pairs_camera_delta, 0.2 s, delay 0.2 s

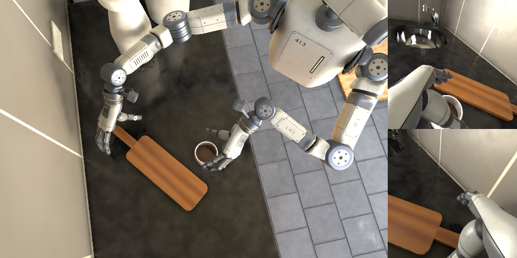R -234 22 1075, 33 53 78, -65 73 -22, 96, tips 15 -31 112, 21 124 112, 4 125 113, -12 125 109, -29 120 89. L 43 62 1017, -77 14 62, 5 -96 28, 96, tips 15 12 123, 21 -106 124, 4 -106 125, -13 -107 122, -28 -104 102. Camera 1109, 0 -28 -96

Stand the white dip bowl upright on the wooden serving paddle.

R: position x=+0 y=+0 z=+0 rotation rx=+0.0 ry=+0.0 rz=+0.0 thumb thumb_x=+1 thumb_y=+0 thumb_z=+0 index index_x=+0 index_y=+0 index_z=+0 middle middle_x=+0 middle_y=+0 middle_z=-1 ring ring_x=+0 ring_y=+0 ring_z=+0 little little_x=+0 little_y=+0 little_z=+0 | L: position x=+3 y=+12 z=+34
